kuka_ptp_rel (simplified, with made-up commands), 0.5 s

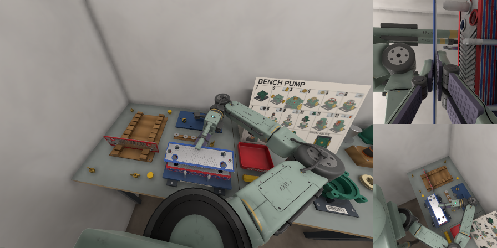R joints 61 88 -96 104 -15 115 -13, 489 8 119, -93 34 -14, 15 1 -99, 3. Torso joints 589. Base. Camera 235 13 517, 66 11 -74, 16 -99 0

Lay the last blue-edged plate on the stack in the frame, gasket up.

PTP_REL {A1 -0.17, A2 -0.32, A3 -0.27, A4 -0.18, A5 -0.35, A6 -0.01, A7 0.20}
GRIP(0.0)
